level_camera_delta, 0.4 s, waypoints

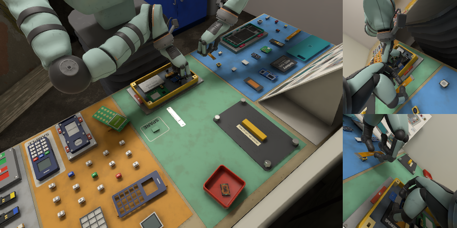R -6 481 517, 7 100 4, 57 -1 -82, 14, tips 14 20 91, 15 56 92, 6 38 54. L 86 441 568, 0 100 0, 82 0 57, 1, tips 14 -27 91, 16 -45 92, 5 -36 58. Base. Camera 500, -7 80 59, 100 9 0

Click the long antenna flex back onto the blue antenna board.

R500494500500500500501t500499500i500502499m500499509 L500500500500500500499t501495497i501504498m500500500 B500500500
